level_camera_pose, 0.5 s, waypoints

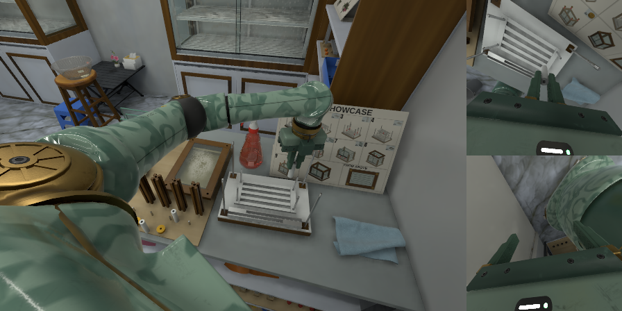R 158 877 -283, 1 100 1, -91 1 42, 110. L 179 457 423, -2 100 -2, 99 2 10, 14. Base. Camera 1518, 0 71 71, 100 0 0
R540719179501600501409501542110 L545614356498600498599502510014 B500500500

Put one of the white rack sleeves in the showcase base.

L553620361499600500595501469010
